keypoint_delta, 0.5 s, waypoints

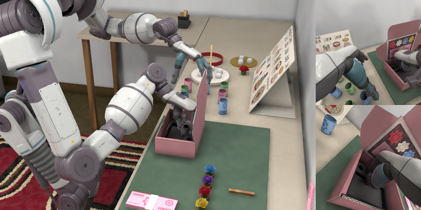R 98 862 1290, 5 97 -24, 93 -13 -34, 0, tips 21 44 153, 24 73 155, 9 56 82. L 122 747 1501, 0 90 -43, -94 14 31, 119, tips 21 14 152, 30 -130 154, 6 -130 154. Base. Camera 900, -1 50 87, 100 2 0

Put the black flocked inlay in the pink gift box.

R479503506529497493537488490t501496500i500502499m500500500 L500500500500499500500500500t500500500m500500500
